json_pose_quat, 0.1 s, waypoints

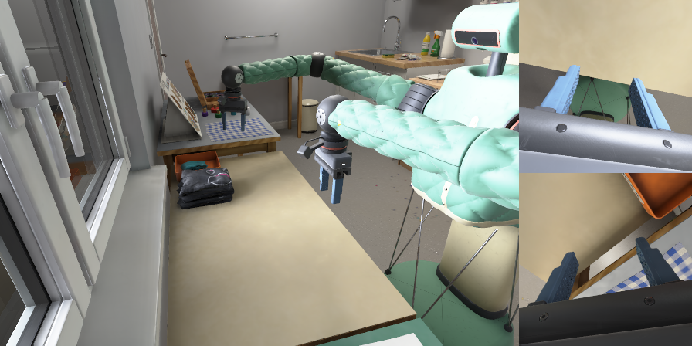R 751 -524 165, 5 -2 -100, 89 -46 5, 69. L 603 94 162, 0 0 -100, 0 -100 0, 60. Base. Camera 937 738 577, -20 -87 -45, -97 24 -4
{"right": {"position": [0.751, -0.524, 0.165], "rotation": [0.019, 0.854, 0.520, 0.016], "gripper": 0.069}, "left": {"position": [0.603, 0.094, 0.162], "rotation": [0.000, 1.000, -0.002, 0.002], "gripper": 0.060}, "base": [0.000, 0.000, 0.000]}

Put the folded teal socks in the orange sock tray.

{"right": {"position": [0.700, -0.542, 0.180], "rotation": [0.005, 0.865, 0.502, 0.002], "gripper": 0.077}, "base": [0.000, 0.001, 0.000]}
